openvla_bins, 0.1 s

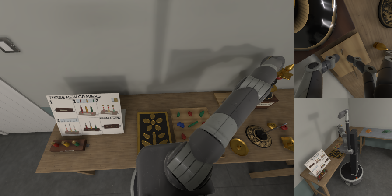R 711 -18 921, -4 64 77, -50 65 -57, 20, tips 0 -23 176, 30 123 159, 0 21 178, -30 125 157. Base. Head -6 54. Camera 834, 0 -58 -81

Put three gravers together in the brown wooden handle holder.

128 132 133 128 128 128 35 128 128 128 128 128 128 128 128 128 128 128 128 128 128 128 128 128
